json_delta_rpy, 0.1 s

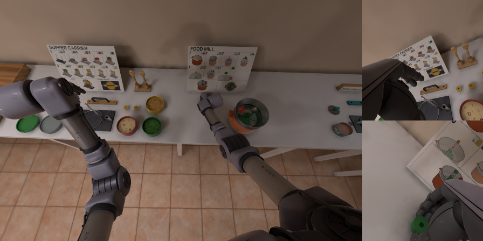R 639 -339 18, 0 0 -100, 98 -19 0, 25, tips 15 26 124, 22 66 126, 5 66 125, -11 40 64, -27 38 57. L 601 236 412, 0 0 -100, -100 0 0, 96, tips 15 12 123, 26 -105 124, 5 -106 125, -16 -106 122, -40 -102 103. Base. Camera 215 -20 880, 38 -14 -92, -35 -94 0

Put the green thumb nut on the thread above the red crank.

{"right": {"grip": 0.11, "thumb": {"thumb_x": 0.2, "thumb_y": 0.9, "thumb_z": -0.5}, "index": {"index_x": -0.5, "index_y": -1.7, "index_z": -0.5}, "middle": {"middle_x": 0.0, "middle_y": -1.7, "middle_z": -0.5}, "ring": {"ring_x": 0.0, "ring_y": 0.0, "ring_z": -1.8}}}
